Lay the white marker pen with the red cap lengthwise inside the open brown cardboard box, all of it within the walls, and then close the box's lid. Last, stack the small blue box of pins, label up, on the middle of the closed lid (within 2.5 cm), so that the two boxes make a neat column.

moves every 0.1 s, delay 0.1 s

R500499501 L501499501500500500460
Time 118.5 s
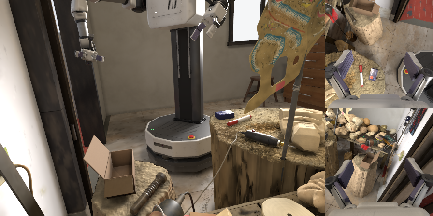C516 R417498476536509407412471463096e401415532 L538487445441577473462503592096e637404457

L504504504502501499460
L508512508504503498460
L512523513508505496462
L516532516512507496500
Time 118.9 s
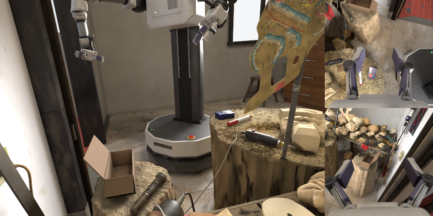C516 R417498476536509407412471463096e401415532 L540491447442578478464500593045e638407458

L519539516514508497500
L521542515516508499500
L524542510514505502500
L525542502511502505500
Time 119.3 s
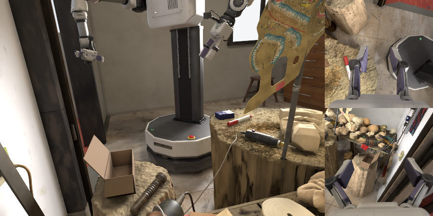C516 R417498476536509407412471463096e401415532 L547507453443582499474483595044e638410457

L528540493505498506500
L528535485499496505500
L530531478494494503500e489508491
L532529474490493501500
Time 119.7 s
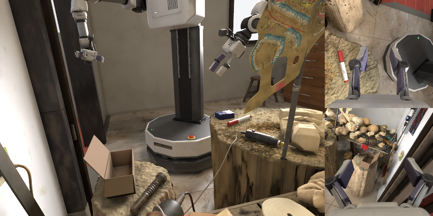C516 R417498476536509407412471463096e401415532 L557522449436577501473475593044e635414454

L536527469487492499500
L538527469485492497500
L533520474487494496500
L527514480489495495500
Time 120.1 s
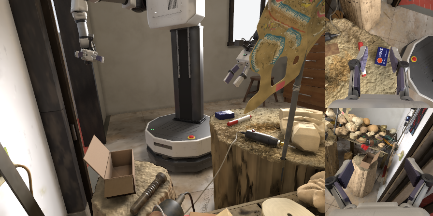C516 R417498476536509407412471463096e401415532 L571533438437576483464491593044e630417450

L518508487492497496500
L508502495496498498500
hold
hold
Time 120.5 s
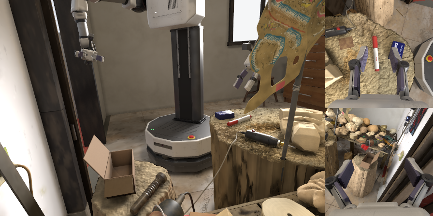C516 R417498476536509407412471463096e401415532 L577536434441577474460500592044e629419449

hold
L500499501
hold
R500502501 L500501501e497502498
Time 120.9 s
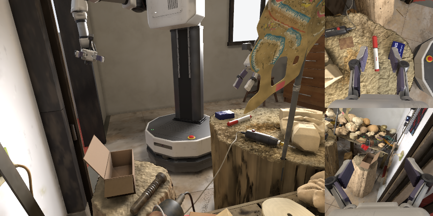C516 R417498476536509407412471463096e401415532 L577536434441577474460500592044e629419449

R500508501e500510499 L500507501e498509498
R500517501e500519499 L500516501e496517497
R500524501e501526499 L499523501e490523493
R500527501e501529499 L499527501e485526490
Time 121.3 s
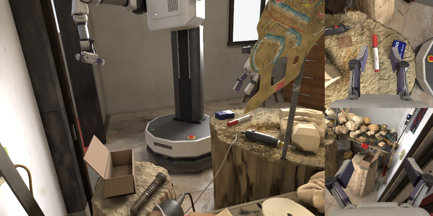C516 R417503476536509407412471463096e401418532 L577541434441577474460500592044e628422449

R500526502e501527499 L500525501e490525493
R500521502e500523500 L500520501e500522500
R500513502e500515501 L500513501e514518509
Le511509507
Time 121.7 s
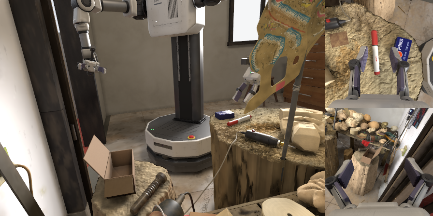C516 R418512476536509407412471463096e401428532 L577551434441577474460500592044e625431447

L500499501
hold
hold
hold
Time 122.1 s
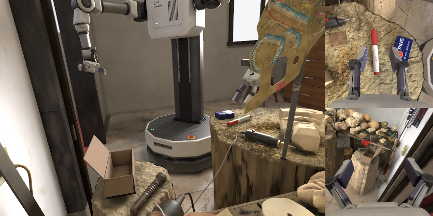C516 R417513476536509407412471463096e401430532 L577551434441577474460500592044e629434450

L501508498
L500519495
L499528493
R499500500 L497531493
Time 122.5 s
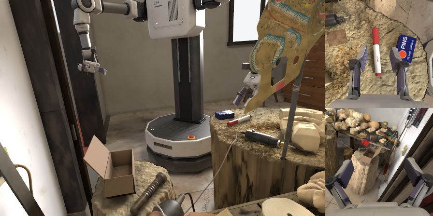C516 R418513476536509407412471463096e401430532 L577556432441577474460500592044e621436444

L497528496
L497522498
L498515500
L499510500
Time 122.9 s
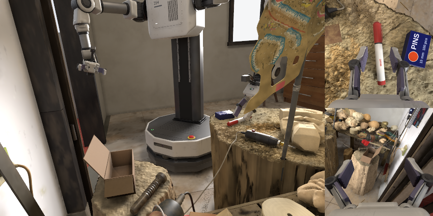C516 R417513476536509407412471463096e401430532 L576567430441576474460500592044e604446437

L500505501500499500500
hold
hold
L500499500499500500468
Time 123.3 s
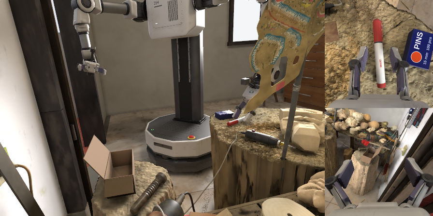C516 R417513476536509407412471463096e401430532 L576569430441576474459500591044e600450436

hold
hold
hold
L500497501
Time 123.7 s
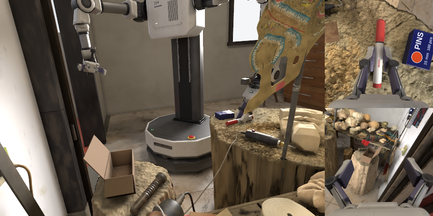C516 R417513476536509407412471463096e401430532 L576569430441576473459500591016e600450436

L501490501
L501481501500500499496
L500472500
L500468501
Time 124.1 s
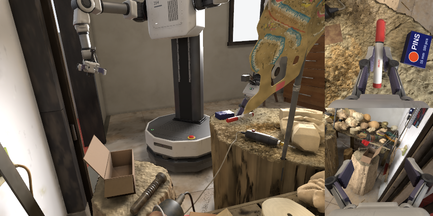C516 R417513476536509407412471463096e401430532 L576565430442577473459501591016e604446437

L500471501
L500477501500500501500
L499487500
L499494501
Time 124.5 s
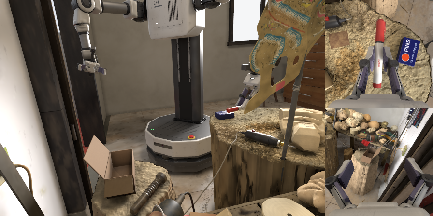C516 R417513476536509407412471463096e401430532 L576555430442577473459501591016e619436443

hold
L500499501
hold
L496495498501498501500
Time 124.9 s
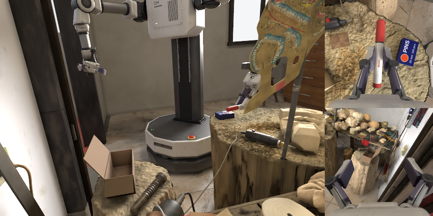C516 R417513476536509407412471463096e401430532 L576554430441577473459500591016e620435444

L489487494503495502500
L480479489506492504500
L472472485508489505500
L467468482509488506500
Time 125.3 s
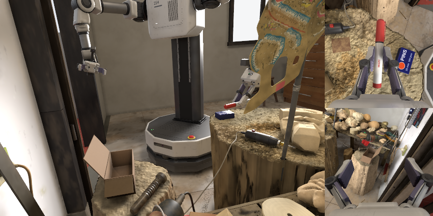C516 R417513476536509407412471463096e401430532 L571549427441576473452494588016e622432444

L463466481510489505500
L463466482510491503500
L462466482510493500500
L462467483509495497500
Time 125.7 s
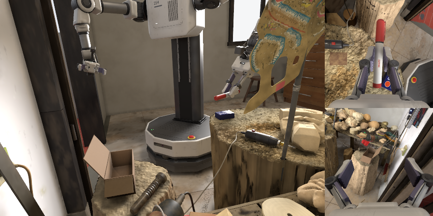C516 R417513476536509407412471463096e401430532 L557536419441577475441480578016e618423443

L461468484508497494500
L461470485506498491500
L460470485504499488500
L459471485502498486500
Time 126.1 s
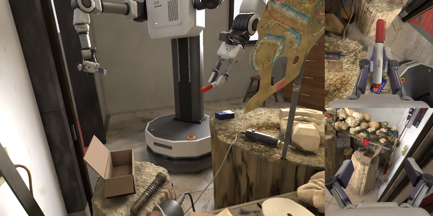C516 R417513476536509407412471463096e401430532 L542525412449584482436477573016e601409438

L459472485500497484500
L458473485497496484500
L459475485495495484500
L459477486493493485500
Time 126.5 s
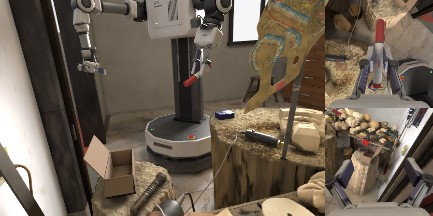C516 R417513476536509407412471463096e401430532 L526514405469593480429492570016e571394439

L459478486492491487500
L458480486490489490500
L459481486489487492500
L459483485488486494500
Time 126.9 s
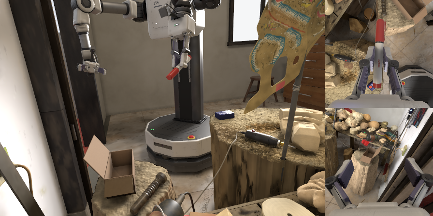C516 R417513476536509407412471463096e401429532 L510506398489594468421512560016e543387447

L460484485488485497500
L461486487489485499500
L463487489490485501500
L463488491491485503500
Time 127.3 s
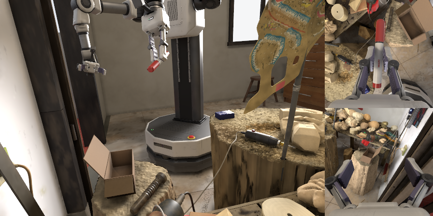C516 R417513476536509407412471463096e401429532 L494500392502588453411523540016e523390457

L465491492491485505500
L466492492491485507500
L467493493492485508500
L468493493492486509500
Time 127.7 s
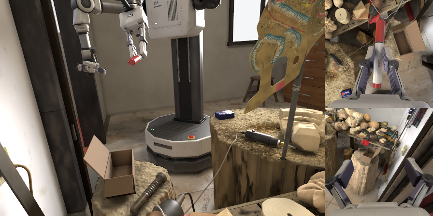C516 R417513476536509407412471463096e401429532 L480497388508583444404521518016e512396462

L469494494493486509500
L470494494494486510500
L472495495494487511500
L476496497495489510500
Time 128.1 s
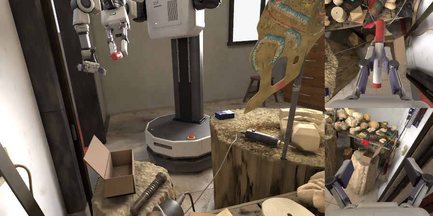C516 R417513476536509407412471463096e401429532 L467495385509579439401510497016e506403465

L482497498496491508500
L489497498498494505500
hold
L500499500
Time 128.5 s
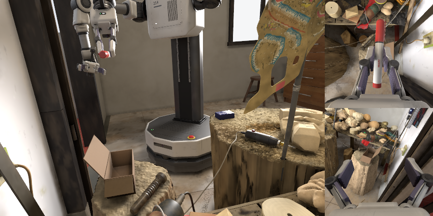C516 R417513476536509407412471463096e401429532 L460494384509577436401500485016e503409466

hold
hold
hold
hold
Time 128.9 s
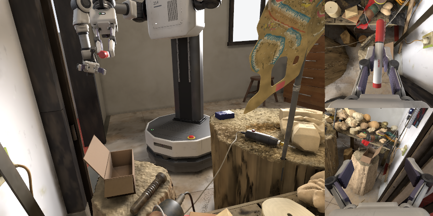C516 R417513476536509407412471463096e401429532 L460494384509577436401500486016e503409466

L503498501
hold
hold
hold
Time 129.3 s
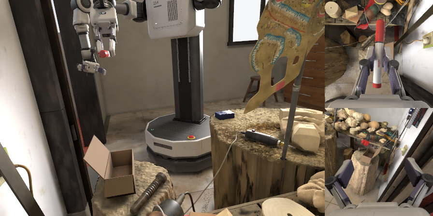C516 R417513476536509407412471463096e401429532 L461494384509577436401500486016e503409466

hold
R501501500 L501502501
R501505500e501509499 L501506501e500512498
R501511501e501514499 L501511501e500517498
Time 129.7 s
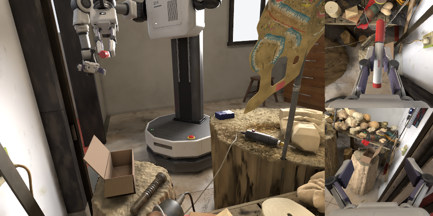C516 R417513476536509407412471463096e401430532 L461494384509577436401500486016e503409466

R501516501e500519499 L501516500e500522498
R501520500e501523499 L501519500e500525498
R501525500e501528499 L502524501e500529498
R501527500e501530499 L502527501e500531498
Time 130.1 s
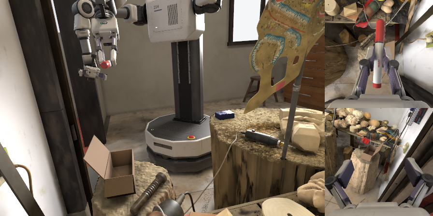C516 R417521476536509407412471463096e401436532 L461502384509577436401500486016e503415465

R501526501e501529499 L501526501e500531498
R501523501e501526499 L501523501e500529498
R501521501e501525499 L502521501e500528498
R501521500e501524499 L502522501e500528498
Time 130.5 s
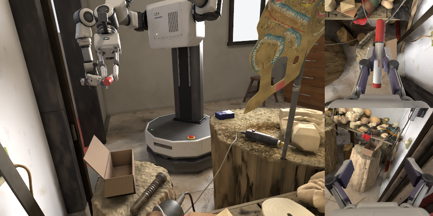C516 R417531476536509407412471463096e401446532 L461512384509577436401500486016e503425465

R501522500e501525499 L501523500e500529498
R501522500e501524499 L501522500e500528498
R501521501e500524500 L501520501e500526499
R501521501e500524500 L502521501e500527499
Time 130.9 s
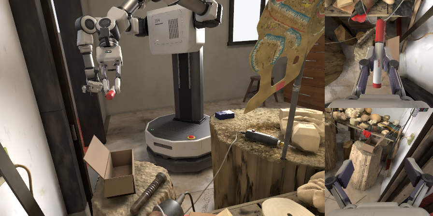C516 R417540476536509407412471463096e401455532 L461521384509577436401500486016e503434465

R501522500e500525500 L501522501e500528499
R501524500e501527499 L501524500e500530498
R501524500e501527499 L501524500e500529498
R501522501e500525499 L502522501e500527498
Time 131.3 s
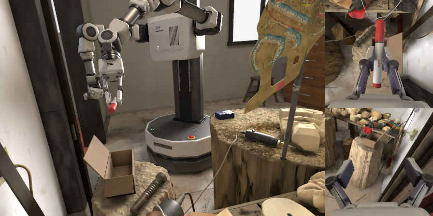C516 R417549476536509407412471463096e401465532 L461530384509577436401500486016e503444465

R501521500e500524500 L501521501e500527499
R500521500e500525500 L501522501e500528499
R500523500e500526499 L501524500e500529499
R501523501e500526499 L501523501e500528498
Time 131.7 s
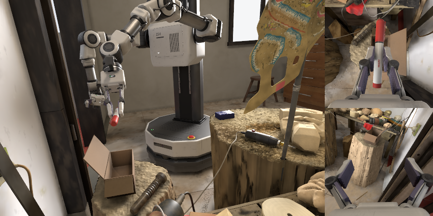C516 R417558476536509407412471463096e401474532 L461540384509577436401500486016e503453465

R501521501e501524499 L501521501e500526499
R501521500e501524499 L501520501e500526499
R501522500e501525499 L501521500e500527499
R501523500e501525499 L501522500e500528498
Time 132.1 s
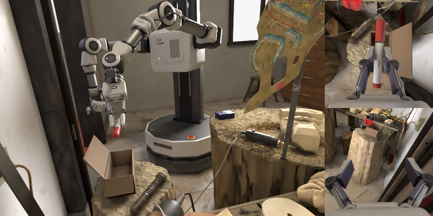C516 R417567476536509407412471463096e401483532 L461548384509577436401500486016e503462465

R500520500e500523500 L501521500e500526499
R500518500e500521500 L501519501e500525499
R501515501e500518501 L501515501e500522500
R501510501 L501510501e499517500
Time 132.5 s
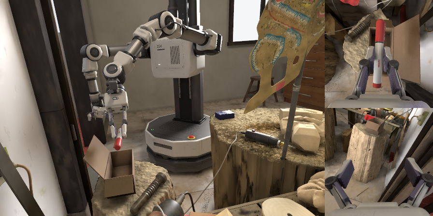C516 R417576476536509407412471463096e401491532 L461557384509577436401500486016e503471465

R501505500 L501505501
hold
hold
L501500500
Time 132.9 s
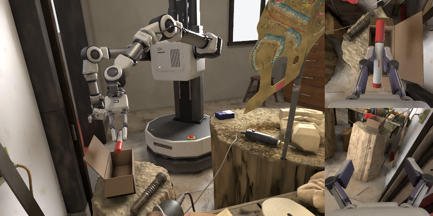C516 R417578476536509407412471463096e401494532 L461559384509577436401500486016e503474466

hold
hold
L499512495
L497525490500499500500
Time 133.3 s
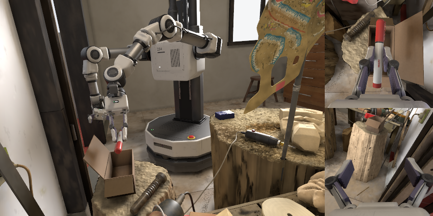C516 R417578476536509407412471463096e401494532 L461559384509577436401500486016e503474466

L497538490
L498541493
L499539497
L501535500
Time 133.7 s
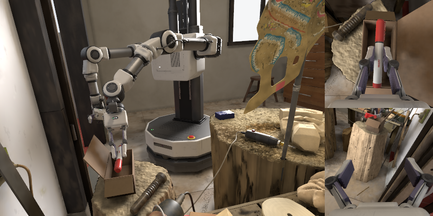C516 R417578476536509407412471463096e401494532 L459573380510577437401501485016e503488462

L501530501
L501526501
L501520501
L501515501
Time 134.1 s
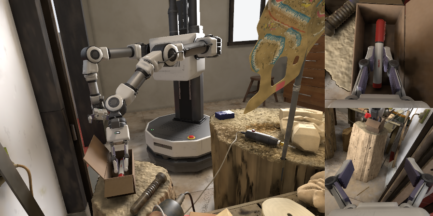C516 R417578476536509407412471463096e401494532 L459585380510577437401500485016e503501461

L501508501
L502503501500500500510
L502501501500500500506
hold
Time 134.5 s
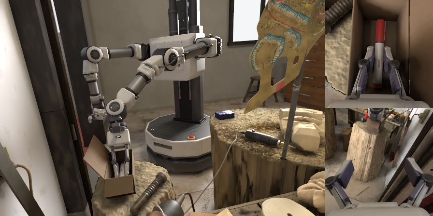C516 R417578476536509407412471463096e401494532 L459588380510576436401500485025e503506461

hold
hold
hold
L501488501
